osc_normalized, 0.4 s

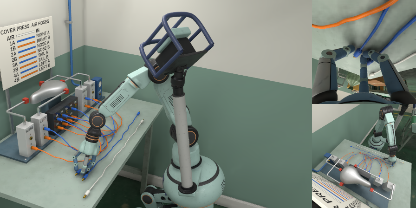R 357 348 13, 9 36 -93, -99 11 -6, 16, tips 0 -34 147, 3 3 145, -9 4 147. Base. Camera -205 1296 919, 23 -87 -44, -95 -30 10

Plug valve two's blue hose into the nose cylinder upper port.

[0.000, 0.000, 0.000, 0.000, 0.000, 0.000, 0.83, 0.000, 0.032, 0.000, -0.045, -0.018, -0.017, 0.023, -0.017, -0.001, 0.000, 0.000, 0.000]
